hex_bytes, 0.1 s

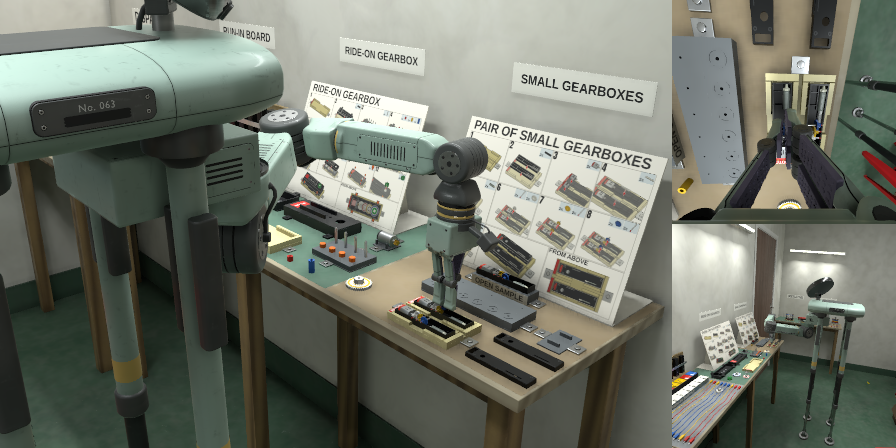R 191 576 1089, -4 100 -4, -75 -5 -66, 2. Base. Camera 628, 0 37 93, 100 1 0

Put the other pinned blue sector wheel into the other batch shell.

8007FE8127EC801801FFA800800800
